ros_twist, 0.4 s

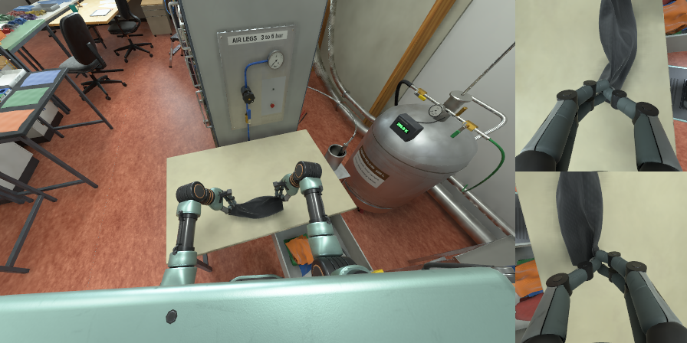R 501 -123 885, 16 31 -94, 97 15 21, 0, tips 0 -9 145, 12 1 147, -12 1 147. L 464 94 887, 24 -46 -86, -97 -15 -19, 0, tips 0 12 145, 12 3 145, -12 0 146. Base. Head -3 55. Camera 124 -4 1606, 57 -3 -82, -5 -100 0

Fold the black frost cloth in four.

right_twist: {linear: {x: 0.069, y: 0.018, z: -0.074}, angular: {x: -0.09, y: 0.09, z: -0.02}}
right_gripper: {position: 0.000}
right_thumb: {thumb_x: 0.000, thumb_y: 0.000, thumb_z: 0.000}
right_index: {index_x: 0.000, index_y: 0.000, index_z: 0.000}
right_middle: {middle_x: 0.000, middle_y: 0.000, middle_z: 0.000}
left_twist: {linear: {x: 0.069, y: 0.016, z: -0.077}, angular: {x: 0.17, y: 0.12, z: 0.03}}
left_gripper: {position: 0.000}
left_thumb: {thumb_x: 0.000, thumb_y: 0.000, thumb_z: 0.000}
left_index: {index_x: 0.000, index_y: 0.000, index_z: 0.000}
left_middle: {middle_x: 0.000, middle_y: 0.000, middle_z: 0.000}
cmd_vel: {linear: {x: 0.000, y: 0.000}, angular: {z: 0.000}}
head: {pan: 0.00, tilt: 0.00}
